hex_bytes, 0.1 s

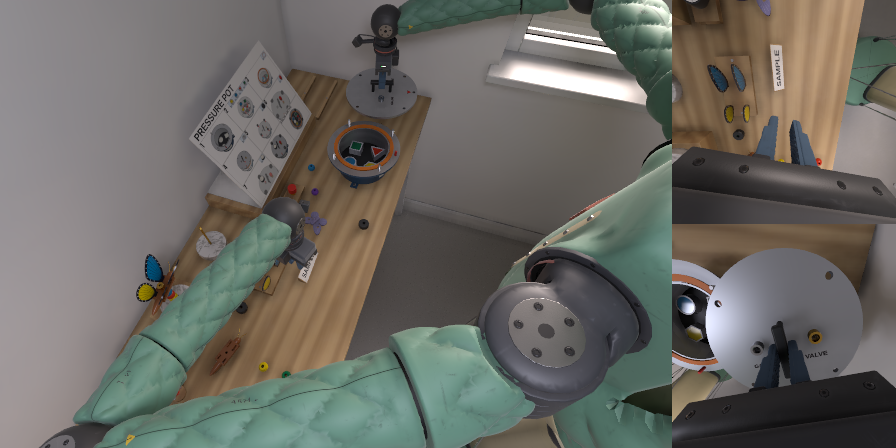R 113 885 1043, 0 100 1, 9 -1 100, 14. L -135 893 416, 0 100 0, 82 0 -57, 18. Base. Camera 1073, -4 86 50, 100 4 0

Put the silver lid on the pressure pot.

83F6E17FB806805872FFF7FD7FD802800800800D64800800800
